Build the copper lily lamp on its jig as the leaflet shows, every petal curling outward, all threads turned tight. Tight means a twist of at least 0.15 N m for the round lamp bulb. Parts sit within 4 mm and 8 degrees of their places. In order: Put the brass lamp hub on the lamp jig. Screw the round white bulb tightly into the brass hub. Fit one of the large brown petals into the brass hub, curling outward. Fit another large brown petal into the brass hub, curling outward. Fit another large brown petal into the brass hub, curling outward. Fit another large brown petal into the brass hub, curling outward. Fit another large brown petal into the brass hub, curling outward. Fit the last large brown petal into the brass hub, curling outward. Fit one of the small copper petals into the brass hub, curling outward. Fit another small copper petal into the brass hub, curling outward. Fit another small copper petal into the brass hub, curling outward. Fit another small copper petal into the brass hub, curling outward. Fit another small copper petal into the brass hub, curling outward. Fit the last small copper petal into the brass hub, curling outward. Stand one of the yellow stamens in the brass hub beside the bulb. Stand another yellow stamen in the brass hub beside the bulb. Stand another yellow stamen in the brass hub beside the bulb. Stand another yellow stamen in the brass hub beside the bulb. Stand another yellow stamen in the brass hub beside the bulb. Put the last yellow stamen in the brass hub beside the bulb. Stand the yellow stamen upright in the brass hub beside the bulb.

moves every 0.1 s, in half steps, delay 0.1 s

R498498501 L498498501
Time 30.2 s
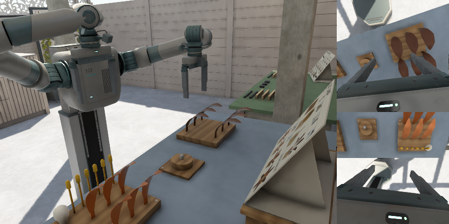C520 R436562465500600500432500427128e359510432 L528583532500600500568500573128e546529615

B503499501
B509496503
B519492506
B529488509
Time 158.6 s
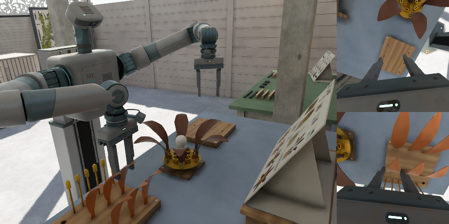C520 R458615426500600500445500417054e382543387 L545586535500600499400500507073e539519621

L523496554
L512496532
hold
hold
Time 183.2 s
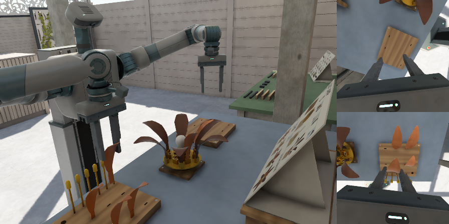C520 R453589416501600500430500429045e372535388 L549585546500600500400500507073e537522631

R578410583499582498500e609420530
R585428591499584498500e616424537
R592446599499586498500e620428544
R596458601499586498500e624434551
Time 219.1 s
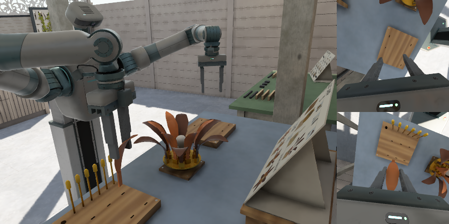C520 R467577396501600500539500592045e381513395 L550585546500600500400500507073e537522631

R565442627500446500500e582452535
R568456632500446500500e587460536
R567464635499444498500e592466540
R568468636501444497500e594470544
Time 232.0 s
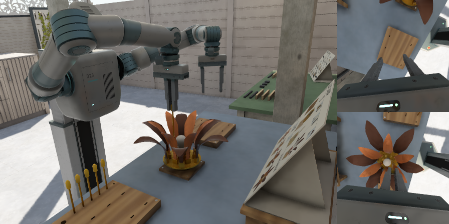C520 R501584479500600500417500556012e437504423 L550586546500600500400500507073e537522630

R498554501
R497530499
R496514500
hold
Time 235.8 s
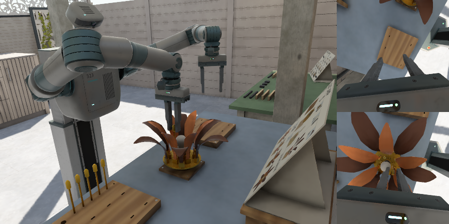C520 R501604479500600500417500556026e443516421 L550586546500600500400500507073e537522630

hold
hold
hold
R497472499e495484503
R495446499e489470504
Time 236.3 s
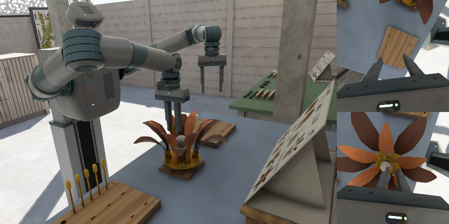C520 R501604479501600499417501556026e443516421 L550585546500600500400500507073e537522630

R486408492e469452500
R467390480e452446490
R436396457e423452465
R405420436e398466443
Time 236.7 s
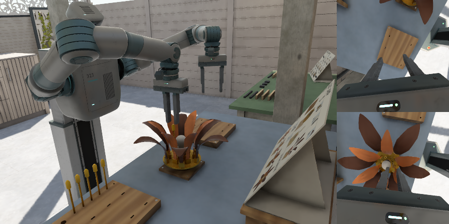C520 R499593478501600499417501556026e438509421 L550586546500600500400500507073e537522631

R380460418501500502500e380490425
R371490410e370508420
R367514407e365524420
R365526408e363536424
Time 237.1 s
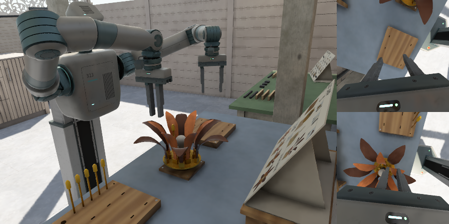C520 R483583466501600500417501556026e420505410 L550585546500600500400500507073e537522630

R366534410e359546429
R366540410e353556435
R368546409e349564444
R372554412e348572454
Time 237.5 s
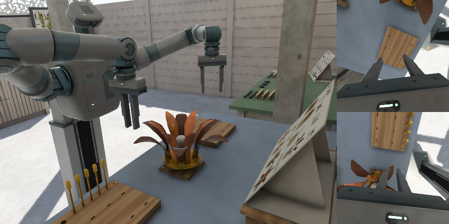C520 R462588452501600500417501556026e396511398 L550585546500600499400500507073e537522631

R385568422e363578463
R402580435e386578473
R436588459e432568480
R464588480e473554486
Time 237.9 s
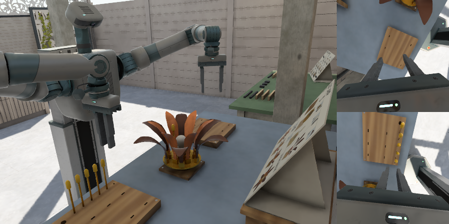C520 R443598438501600500417501556026e372523391 L549585546500600500400500507073e537522631

R487576494e501538490
R496558500
R498532501
R498514501
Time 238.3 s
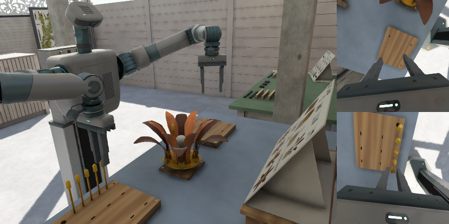C520 R439612435500600500417500556026e368531389 L550586546500600500400500507073e537522630

hold
hold
hold
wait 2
R499498503
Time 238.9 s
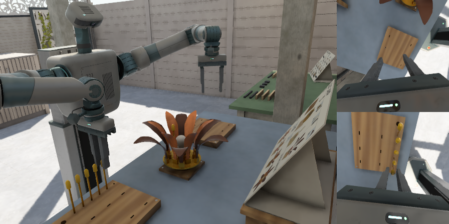C520 R439614435500600500417500556026e369532389 L550585546500600500400500507073e537522630

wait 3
R499500503500498500474
hold
hold
R498498501
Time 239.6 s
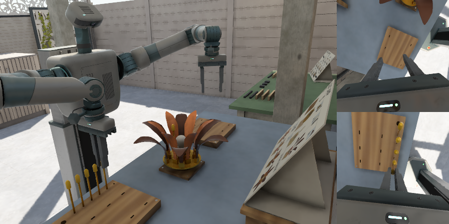C520 R439614436500600500417500556012e369532389 L550585546500600500400500507073e537522630

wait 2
R498476501
R498450501
R501412502
R505386504500496500500e495446515
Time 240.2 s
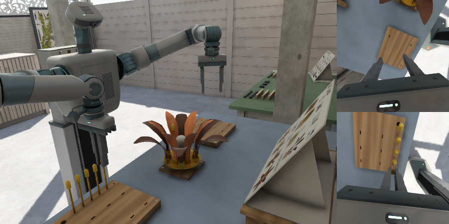C520 R439611435500600500417500555012e369531389 L550585546500600500400500507073e537522630

R516366511500486500500e509432518
R527360521500476500500e528424523
R545362531500466500500e552424525
R563372542500458500500e576422529
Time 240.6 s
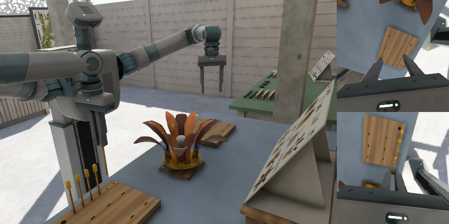C520 R441591437501600500414501550012e369521392 L550585546500600500400500507073e537522630

R582388551500452500500e600426533
R597406560500448500500e617432539
R609426568500446500500e632444544
R616444572500446500500e638458547
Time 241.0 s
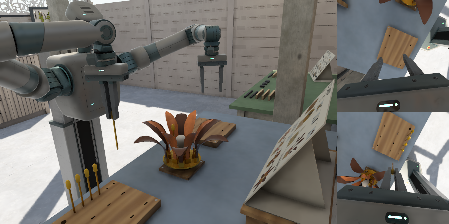C520 R454572444500600500404500527012e383508397 L550585546500600500400500507073e537522630

R623460575500446500500e641468552
R625474576499446498500
R625492576499446498500
R623510575501448497500
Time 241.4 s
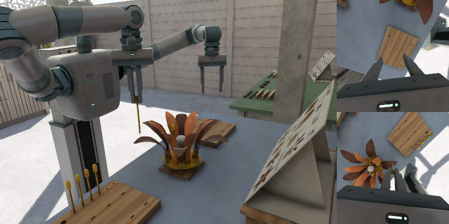C520 R473564456499600500400499497012e405502405 L550585546500600500400500507073e537522630

R615542571501450497500e627528552
R603570562501454497500e614542546
R579598546499464498500e593554530
R554612531501474497500e572564515
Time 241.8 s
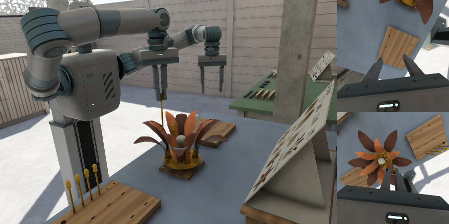C520 R493569467499600500405499468012e427504414 L550586546500600500400500507073e537522630

R529608517501484497500
R512596509501490497500
R504574502
R500554500
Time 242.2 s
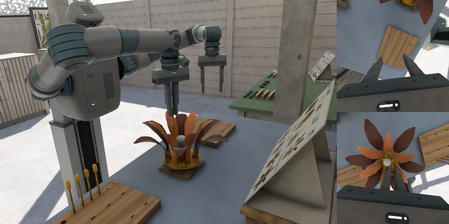C520 R501586472500600500410500457012e436514416 L550585546500600500400500507073e537522631

R497532499
hold
hold
hold
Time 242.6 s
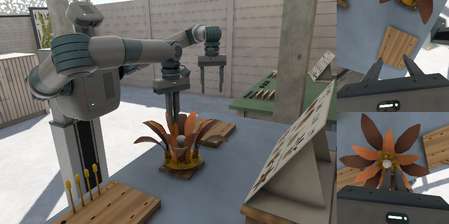C520 R501593472500600500410500456012e438518415 L550585546500600500400500507073e537522631

hold
hold
hold
R496498498
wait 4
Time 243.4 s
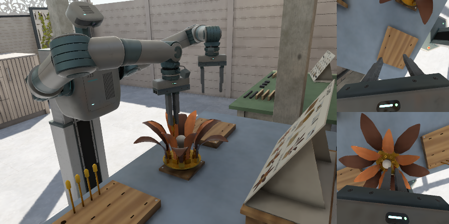C520 R501594472500600500410500456012e438518415 L550585546500600500400500507073e537522631

R497500499
R496504500
R496508500
R496512500
R497512499
R497514499
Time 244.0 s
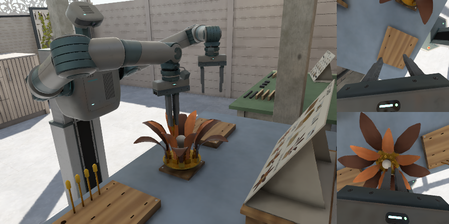C520 R501595472500600500410500456012e438519415 L550585546500600500400500507073e537522631

R497512499
R497514499
R497512499
R497512499
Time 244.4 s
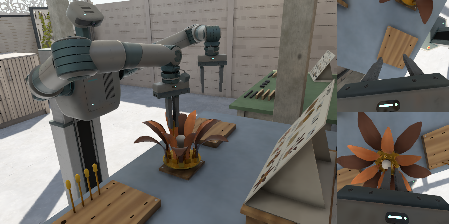C520 R501597472500600500410500456012e438520414 L550585546500600500400500507073e537522631

R497512499
R496512500
R496512500
R497512499
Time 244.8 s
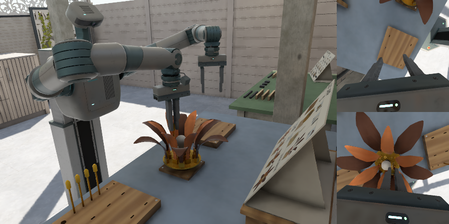C520 R501600472500600500410500456012e439522414 L550585546500600500400500507073e537522631

R497514499
R497514499
R497512499
R497512499
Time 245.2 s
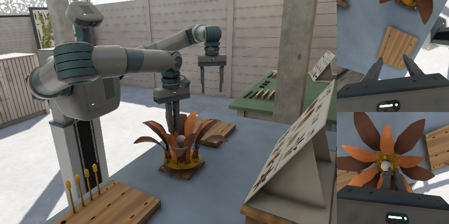C520 R501602472500600500410500456012e439523414 L550585546500600500400500507073e537522631

Re504502502
R497506499
hold
hold
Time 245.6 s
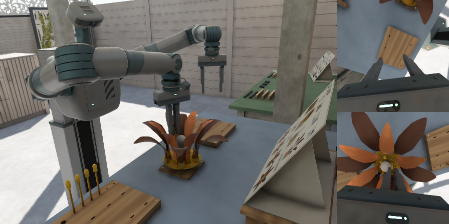C520 R501604471500600500410500456012e439523414 L550585546500600500400500507073e537522631

hold
R498500501500500500514
hold
hold
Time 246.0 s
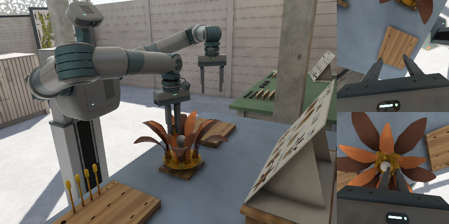C520 R501604472500600500410500456026e439523414 L550585546500600500400500507073e537522631

R496498500
hold
hold
hold
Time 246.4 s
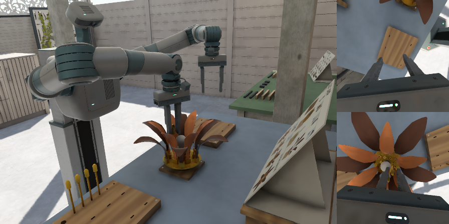C520 R501604472500600500410500456026e439523414 L550585546500600500400500507073e537522631

R497474499
R497446499
R491410496500504500500
R478386487500510500500
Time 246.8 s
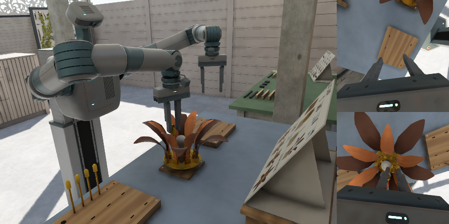C520 R501599472500600500410500456026e439522414 L550586546500600500400500507073e537522631

R452384471500522500500e440436485
R424396452500534500500e414440470
R396432437500546500500e389456452
R380466425500556500500e376478442
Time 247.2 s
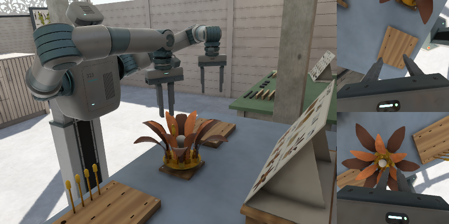C520 R493582467501600500405500468026e430512412 L550586546500600499400500507073e537522631

R374500419501560502500e368496437
R373520418501564502500
R371534419501564502500
R373540420501564502500
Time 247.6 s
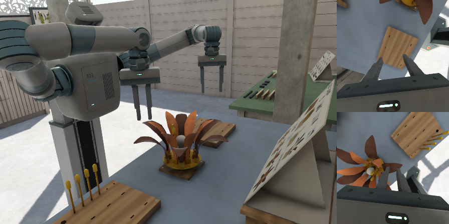C520 R473581454501600500400501502026e409509403 L550585546500600499400500507073e537522631

R373544420501564502500
R374546422501564502500e355548461
R376550423500558500500e353554470
R380558425500550500500e353562477
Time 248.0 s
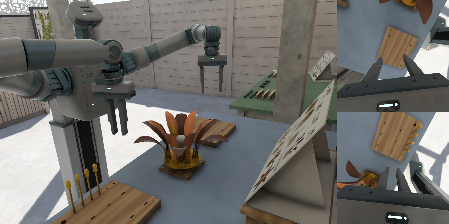C520 R453589440501600500407501537026e385516394 L550585546500600500400500507073e537522631

R392572434498536501500
R411584446499522503500
R443590467
R471588483
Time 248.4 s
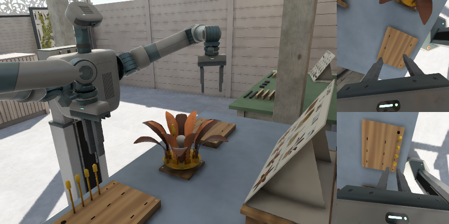C520 R436601430501600500416501555026e362527390 L549585546500600500400500507073e537522631

R488572496
R496552500
R498530501
hold
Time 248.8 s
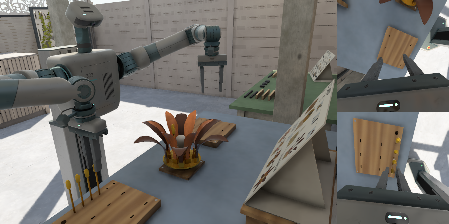C520 R434612428500600500417500556026e359535389 L550585546500600500400500507073e537522630

R498504501
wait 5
R499498503
hold
hold
R499498503500500500474
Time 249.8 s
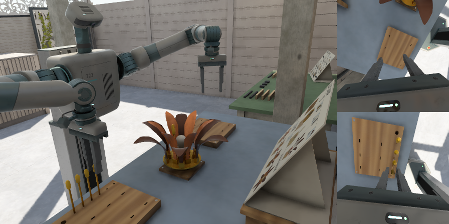C520 R434613428500600500417500555026e360535389 L550585546500600500400500507073e537522630

hold
hold
hold
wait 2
R498474501
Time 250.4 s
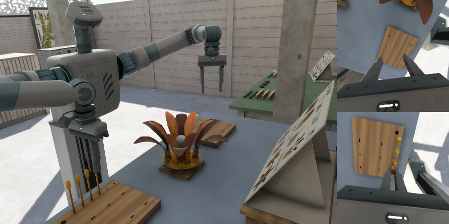C520 R434613429500600500417500555012e360535389 L550585546500600500400500507073e537522630

R498448501e496476505
R499408503499502498500e495458510
R503380505500506500500e498444513
R513358511500512500500e514432515
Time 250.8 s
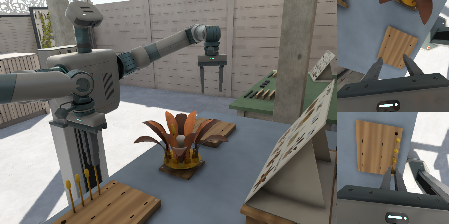C520 R434604429501600500417500556012e359532390 L550585546500600500400500507073e537522630

R526352517500520500500e529422517
R543354525500528500500e553412522
R558360535501536502500e570404528
R579376546501542502500e592402533
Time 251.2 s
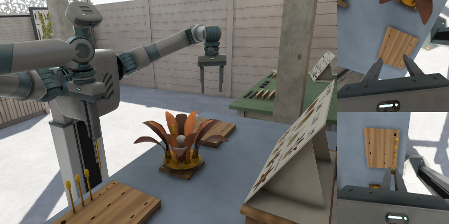C520 R439581431501600500424501565012e362520392 L550585546500600500400500507073e537522630

R597392556500544500500e608402540
R611416564500546500500e622408548
R621434569499548498500e629416555
R630452571499548498500e635428561
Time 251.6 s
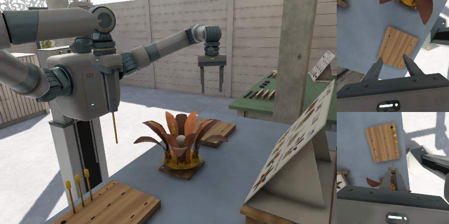C520 R455564440499600500443500582012e378504399 L550585546500600500400500507073e537522630

R633466574501548497500e635440565
R636476574501548497500e636450570
R636486574501548497500e634462575
R633506574501548497500e633476576
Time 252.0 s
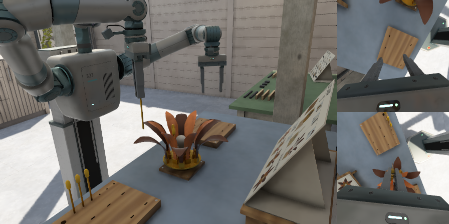C520 R477558451499600500468500595012e400493409 L550585546500600500400500507073e537522630

R630530571501546497500e629492574
R617564562501544497500e620510563
R599594552501540497500
R571616536501532497500
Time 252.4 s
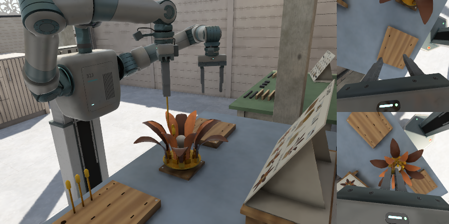C520 R498564463499600500493499600012e421490422 L550586546500600500400500507073e537522630

R547626523501522497500
R524620513501514497500
R511604507
R504580502
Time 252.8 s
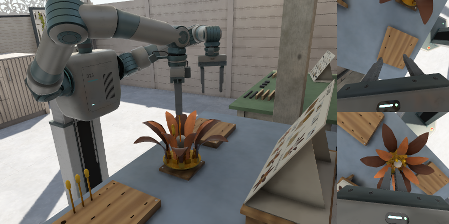C520 R507583467500600501506499600012e434497425 L550586546500600500400500507073e537522630

R498558501e520524498
R497532499e512514500
hold
hold
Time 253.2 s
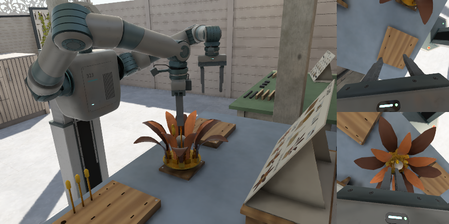C520 R507593467500600501507499600012e437501424 L550585546500600500400500507073e537522631

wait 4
R496498498
hold
hold
hold
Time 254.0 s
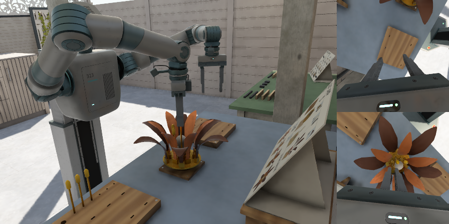C520 R507593467500600501507499600012e437501424 L550585546500600500400500507073e537522631

hold
R496502500
R496506500
R495510499
R495512499
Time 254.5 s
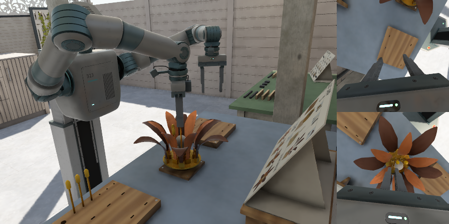C520 R507594467500600501507499600012e437502424 L550585546500600500400500507073e537522631

R495512499
R496512500
R497512499
R497514499
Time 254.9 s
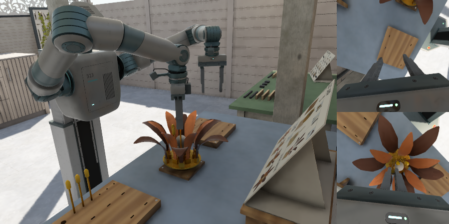C520 R507596467500600501507499600012e437503424 L550585546500600500400500507073e537522631

R497514499
R497512499
R497512499
R497512499
